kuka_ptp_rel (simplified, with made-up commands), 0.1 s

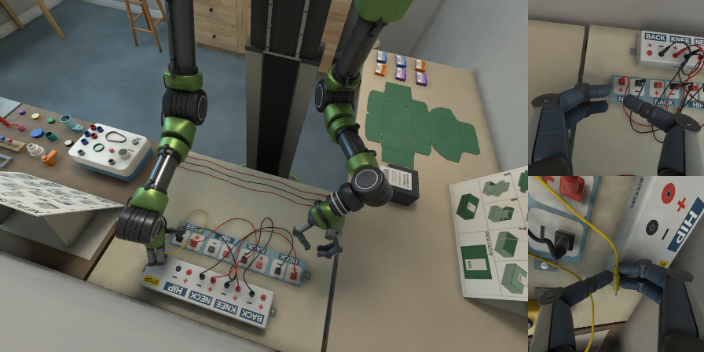R joints -7 15 74 -11 -107 -19, 565 -181 40, 33 7 -94, 85 42 32, 6, tips 0 -12 130, 12 11 130, -12 11 131. L joints 21 -18 120 50 -87 60, 454 241 152, 57 -1 -82, -1 -100 1, 18, tips 0 18 130, 12 -17 131, -12 -17 131. Torso joints 730. Base. Camera 664 124 810, -52 -10 -85, -28 96 6

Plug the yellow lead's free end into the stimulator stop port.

R: GRIP(0.5)
R: SET_thumb({thumb_x 0.0, thumb_y 0.6, thumb_z -1.2})
R: SET_index({index_x 0.0, index_y 0.4, index_z -0.9})
L: GRIP(17.2)
